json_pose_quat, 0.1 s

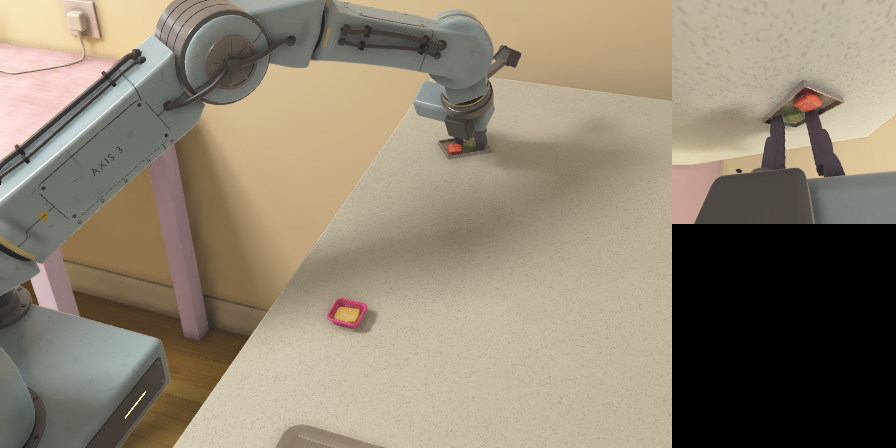R 476 620 16, 8 43 -90, -98 17 0, 22. Base. Camera 719 -413 634, -34 74 -59, 92 38 -5
{"arm": {"position": [0.476, 0.620, 0.016], "rotation": [0.172, -0.627, 0.746, 0.145], "gripper": 0.022}, "base": [0.000, 0.000, 0.000]}

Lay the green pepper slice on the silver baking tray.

{"arm": {"position": [0.478, 0.619, 0.018]}}
